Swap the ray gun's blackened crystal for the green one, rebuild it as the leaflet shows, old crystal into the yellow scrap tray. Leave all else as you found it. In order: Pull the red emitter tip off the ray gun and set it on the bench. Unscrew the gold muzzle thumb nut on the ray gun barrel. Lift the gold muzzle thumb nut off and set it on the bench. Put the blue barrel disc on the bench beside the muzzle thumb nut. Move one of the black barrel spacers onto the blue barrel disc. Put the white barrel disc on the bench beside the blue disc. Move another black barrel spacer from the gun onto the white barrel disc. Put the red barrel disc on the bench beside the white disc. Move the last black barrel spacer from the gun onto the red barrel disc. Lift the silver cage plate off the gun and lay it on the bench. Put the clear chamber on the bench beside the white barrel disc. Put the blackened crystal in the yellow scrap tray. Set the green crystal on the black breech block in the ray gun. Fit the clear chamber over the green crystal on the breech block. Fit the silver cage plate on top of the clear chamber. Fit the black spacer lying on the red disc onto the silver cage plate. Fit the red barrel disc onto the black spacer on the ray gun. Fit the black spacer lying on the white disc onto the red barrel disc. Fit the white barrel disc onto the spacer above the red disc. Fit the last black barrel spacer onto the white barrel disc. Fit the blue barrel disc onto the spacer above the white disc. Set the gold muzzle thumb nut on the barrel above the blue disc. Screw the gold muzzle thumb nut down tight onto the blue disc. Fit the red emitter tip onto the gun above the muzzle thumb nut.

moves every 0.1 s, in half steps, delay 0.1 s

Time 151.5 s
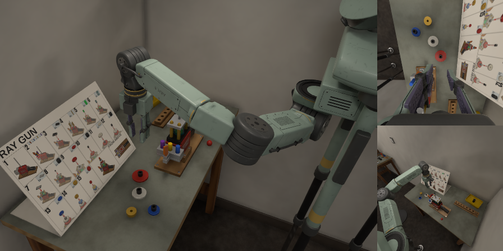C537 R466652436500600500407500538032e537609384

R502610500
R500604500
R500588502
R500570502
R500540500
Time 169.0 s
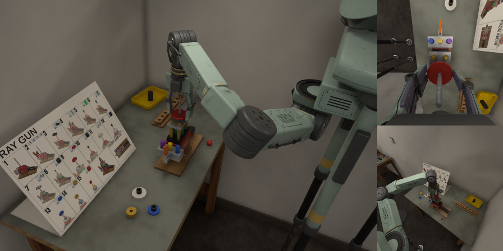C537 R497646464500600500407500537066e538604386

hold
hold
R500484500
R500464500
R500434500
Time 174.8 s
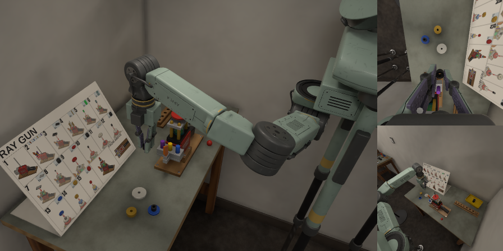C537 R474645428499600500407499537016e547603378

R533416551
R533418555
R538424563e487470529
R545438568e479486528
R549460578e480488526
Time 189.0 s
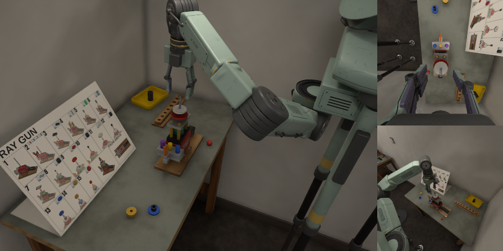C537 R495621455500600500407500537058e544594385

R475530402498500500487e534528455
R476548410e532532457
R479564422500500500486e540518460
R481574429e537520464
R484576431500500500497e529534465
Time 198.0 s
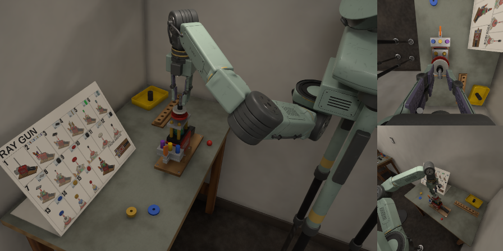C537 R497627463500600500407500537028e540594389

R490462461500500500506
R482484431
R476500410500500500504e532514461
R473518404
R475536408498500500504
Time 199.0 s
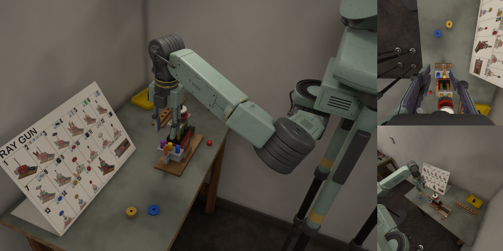C537 R487641424500600500407500538046e556605371

R484578435e526534474
R484578435e524530478
R482580431500500500505e522536478
R484584439
R487588449
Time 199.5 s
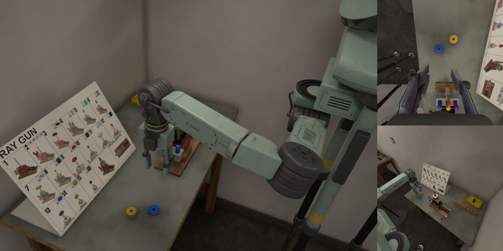C537 R482663406501600500407501538052e561615365

R490594463
R493596472
R497584486
R498566496
R500536500
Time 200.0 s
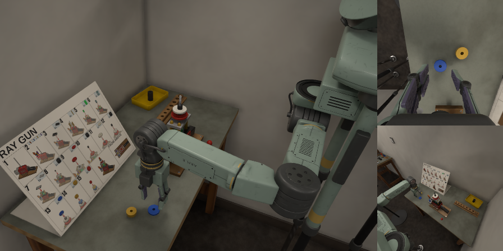C537 R481686400501600500407501538052e562627362

R500514500
R500504500
hold
R500500500
hold
R500500500
R500510500
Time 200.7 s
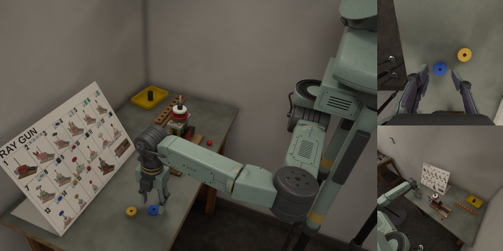C537 R481688400500600500407500538052e562628362

R500520500500500500496
R500526500
R500526500500500502492
R500520500
R500510500
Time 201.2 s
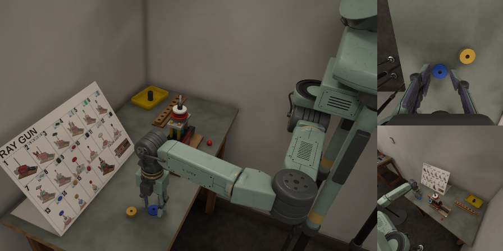C537 R481693400500600500407500538044e563631362

R500504500
hold
R500500500500500500487
hold
hold
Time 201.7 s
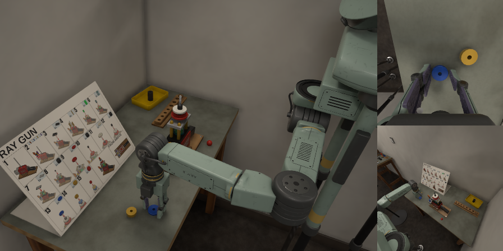C537 R481694400500600500407500538037e563631362

hold
hold
hold
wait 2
R500484500
R500466500
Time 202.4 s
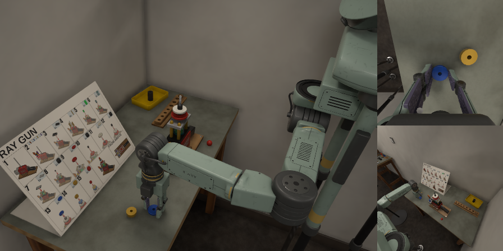C537 R481693400500600500407500538036e563630362

R502438500
R502418504
R503402512
R504400522
R507406533
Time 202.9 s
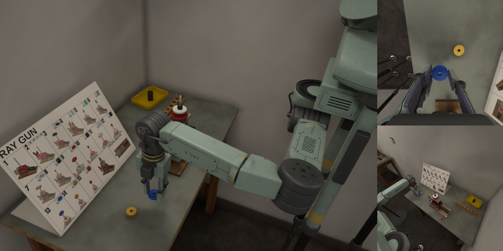C537 R481671403499600500407499538036e563619363

R512410543
R515412555
R516420561
R516422565
R516422565
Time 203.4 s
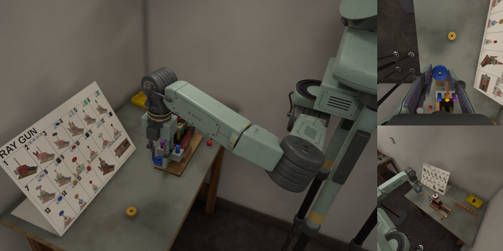C537 R485648417499600500407499538036e559606368

R518422565
R516422565
R516422565e471468533
R516424567e463482534
R519436575e459486538
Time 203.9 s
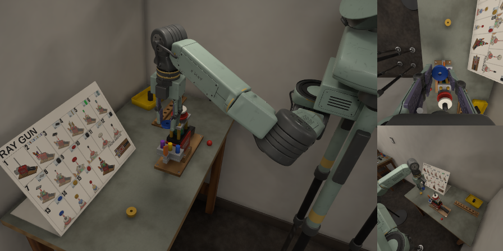C537 R490627435499600500407499538036e552597377

R522450580e460484542
R524468588e462480544
R525484594500498500500
R522498586
R518506569
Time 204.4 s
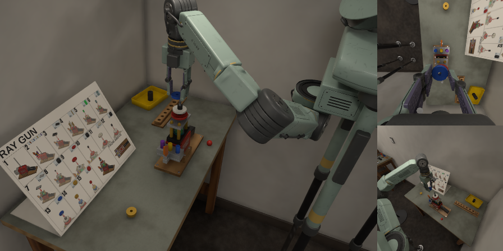C537 R496619456500600500407500537036e544593386

R510514543
R504520520
R503516506
hold
R500500500
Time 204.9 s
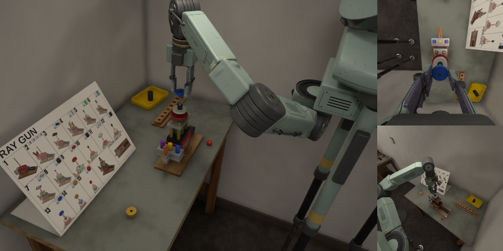C537 R498623464500600500407500537036e541592390

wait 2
R498504500
R498508500
R500510500
R500510500
R500508498
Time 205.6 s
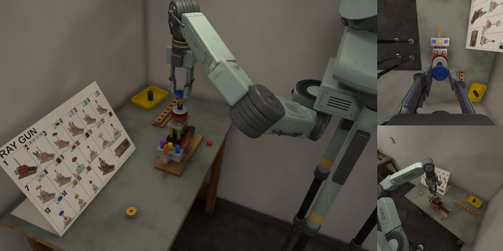C537 R498624464500600500407500537036e541593390

R500508498
R500508500
R500508500
hold
hold
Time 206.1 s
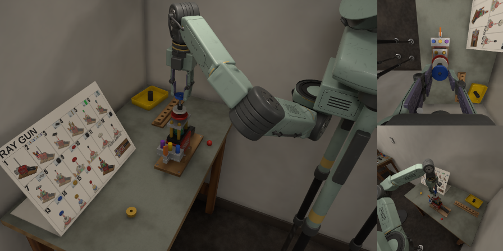C537 R498627464500600500407500537036e540594389

hold
R500510500
R500520500
R500532500
R500534500
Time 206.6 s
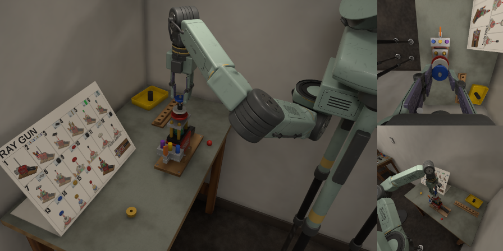C537 R497630464500600500407500537036e540595388

R500526500
R500514500500500500512
R500506500
hold
hold
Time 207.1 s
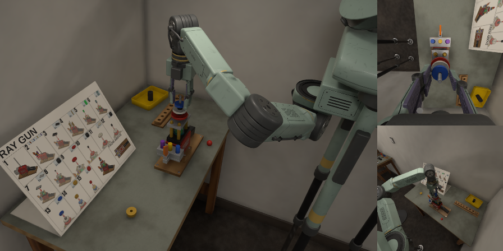C537 R497634464500600500407500537044e540597387

hold
hold
R500482500
R500464500
R498446496
R493440485500498500500
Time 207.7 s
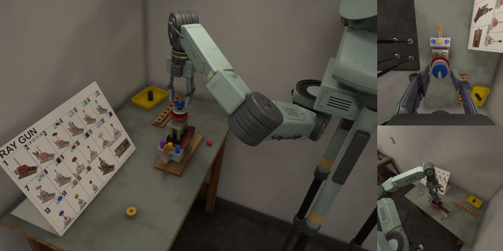C537 R497629464500600500407500537048e540594389

R480456462500480500500
R468478437500460500500e518498482
R460500417500448500500e519512472
R453514406498444500500e519524466
R456532412498444500500e519522468
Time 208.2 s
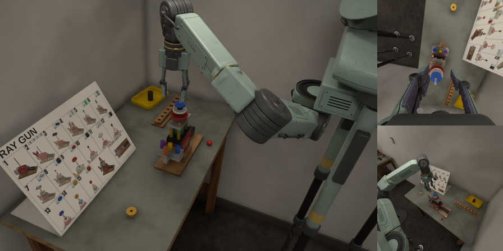C537 R490622448500600500400500507048e545595384

R460548417500444500497e521520470
R463562421500444500500
R463570427498446500500
R463576427498446502500
R463576427498446502500
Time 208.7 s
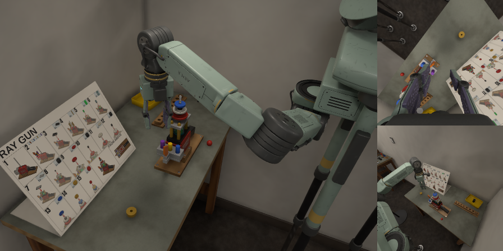C537 R480635429501600500408501462045e549600377

R465574427500446502500
R465574429500444500500
R465574431500444500500
R466574433498442502500
R471574442498444502500
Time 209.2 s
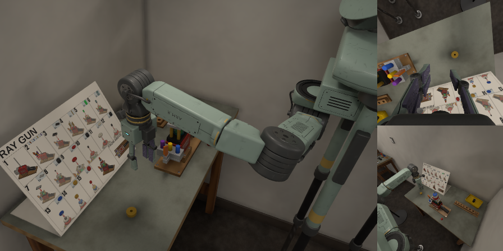C537 R469658408501600500443501418045e551610372

R478574454500448500500
R483582465500466500500
R485590471498482502500
R490586481498492502500
R495568492500496502500
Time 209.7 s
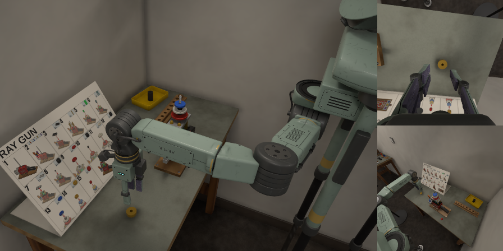C537 R464680397500600500474500403045e550620370

R498540500500498500500
R500518500
hold
hold
hold
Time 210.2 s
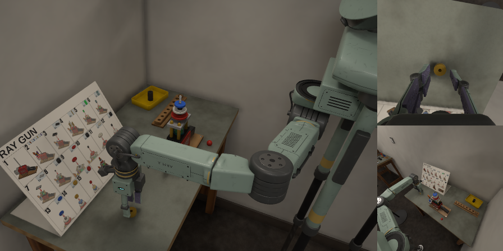C537 R464688396500600500476500403045e550623370

R500510500500500500497
R500520500500500500495
R500528500
R500528500500500502496
R500520500
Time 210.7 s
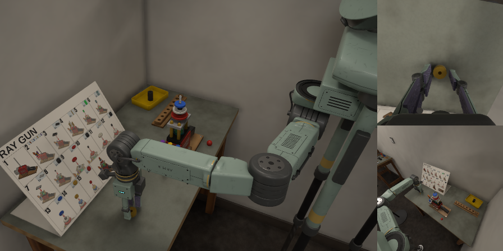C537 R464693396500600500476500403037e550626369

R502510500500500500500
hold
hold
R498500500500500500487
hold
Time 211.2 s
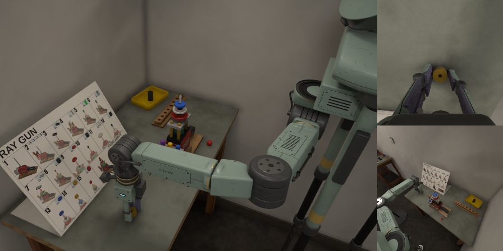C537 R464694396500600500476500403034e550626369

hold
hold
hold
hold
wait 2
R500482500500498500500
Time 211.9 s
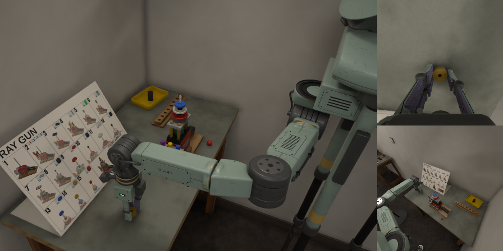C537 R464694396500600500476500403030e550626369

R502460502500494500500
R502430504500490500500
R503408506500486500500
R507398515500482500500
R515400527500474498500
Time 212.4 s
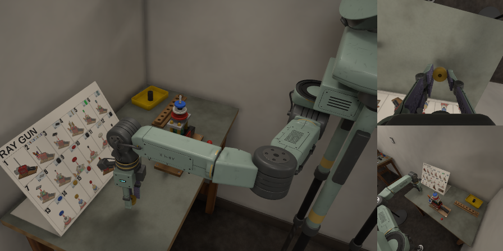C537 R465675398499600500486500401030e551616370

R520412538500456498500
R523420548500438500500
R529424558500430500500
R534422565500426500500
R535422571500426498500e504458518
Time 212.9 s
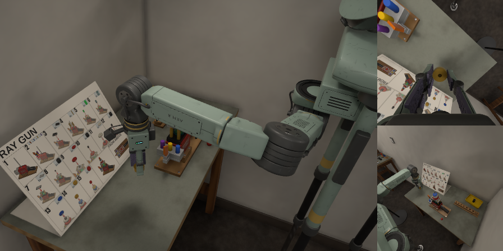C537 R472652412499600499540500408030e554601374

R535422573502428498500e491486513
R535424571502428498500e485494513
R537424573500426500500e481494516
R537424573500426500500e478488522
R535426571500426498500e472490527
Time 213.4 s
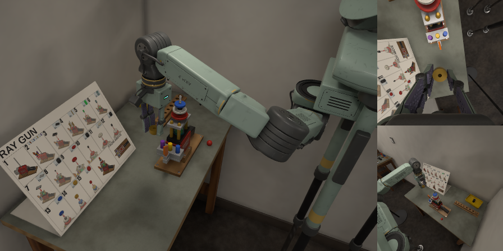C537 R481632431499600500588501453030e550597378

R535436571500428498500e471490529
R535452573500434500500e475488528
R540468581500446500500e479484530
R545480590500454500500e475484534
R544492588502460500500e479482532
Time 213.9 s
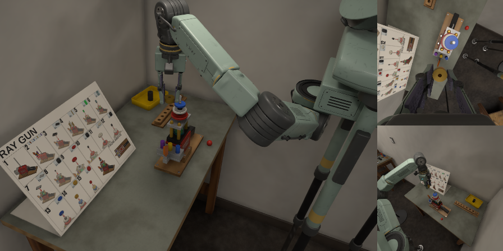C537 R492619452499600499600501507030e543593387

R537502573502466498500e482490526
R522516546502478498500e491492515
R510524523e500496504
R503516506e502500498
hold
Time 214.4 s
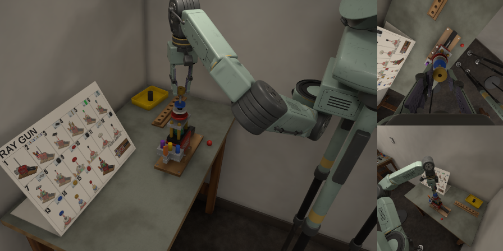C537 R498623464500600500597500523030e542590390

hold
hold
R500502500
R500506500
R500510498
R500510498
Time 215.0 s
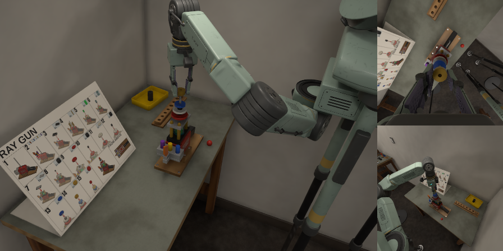C537 R498624464500600500597500523030e541591390

R500510500
R500508502
R500508500
R500508500
R500506500
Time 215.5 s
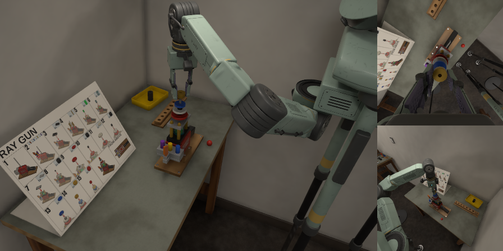C537 R498626464500600500597500523030e541592389

hold
hold
hold
R500504500
R500510500
R500516500
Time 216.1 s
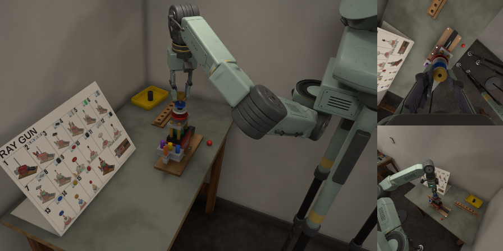C537 R498628464500600500597500523030e541592389

R500520500
R500516500
R500512500
hold
hold
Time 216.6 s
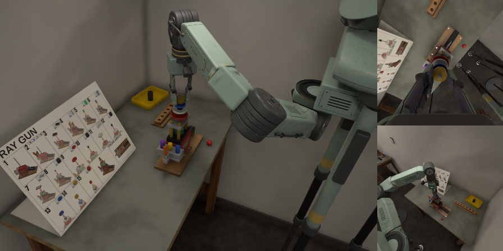C537 R498631464500600500597500523030e541594388

R500502500500546500500
R500502500500592500500
R500502500500614500500e482530500
R500502500500616500500
R500502500500616500500e494510501
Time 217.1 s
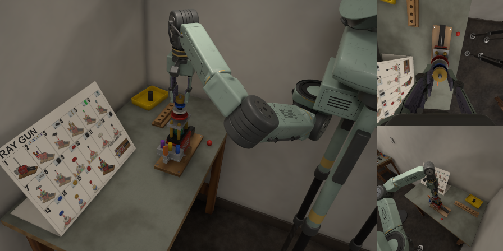C537 R498631464500600500587500451030e537600388

R500502500500612500500e500502500
R500502500500614500500e502500498
R500502500500614498500e500500500
R500502500500614498500e498504500
R500502500500614498500e500500500
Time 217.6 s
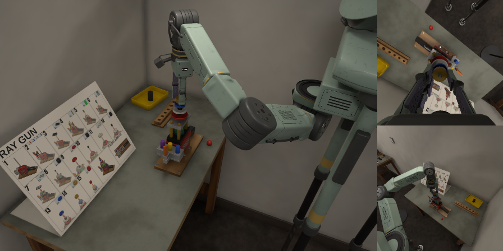C537 R498631464500600500502500400030e537600388

R500502500500616498500e500502498
R502502500500614500500e500500500
R502502500500616498500e502500498
R502502500500612498500e498504500
R502502500500612498500e500500500
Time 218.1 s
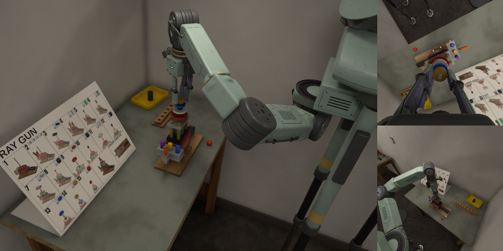C537 R498631464499600500414499449030e537600388

R502502500500612498500e498502500
R502502500500614498500e500500500
R502500498500614498500e500500500
R502500498500614498500e498504500
R502500498500614498500e500500500
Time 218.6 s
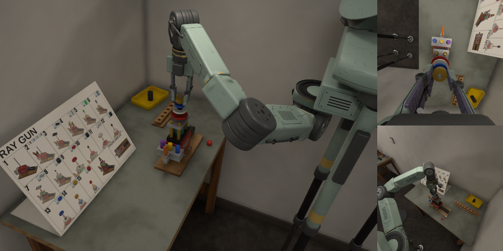C537 R498631464499600500413499549030e537601388

R502500498500612498500e498500502
R502500498498614498500e498498502
R502500498498616498500e500496502
R500500498498614498500e498502502
R500500498498612500500e500498502
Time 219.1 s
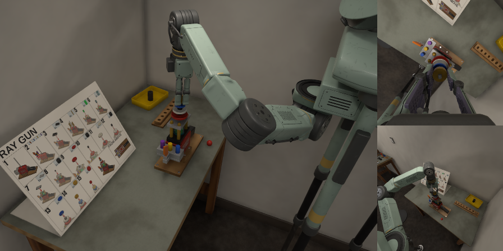C537 R498631464500600501498499600030e537601388

R500500498498614500500e494506503
R500500498498614500500e494508501
R500500498500606500500e494508503
R500500498500566500500
R500500498498526500500
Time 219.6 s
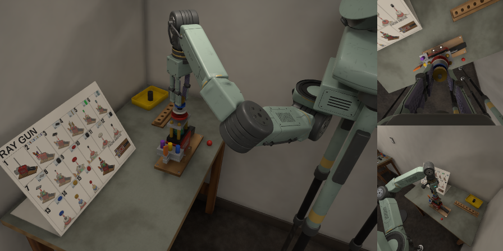C537 R498631464500600501577500563030e536603388

hold
hold
R500500500500498500510
R500500500500490500506
R500500500498450500500
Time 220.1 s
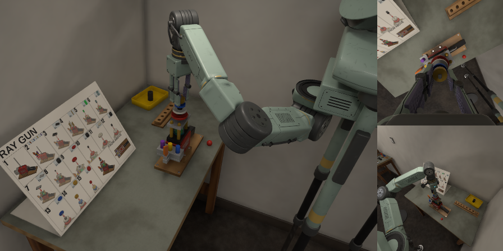C537 R498631464500600501577500564036e536603388

R500500502498410500500e524458498
R500500502500392500500
R500500500500388502500
R500500498500386502500e518474500
R500498500500386500500e504494500
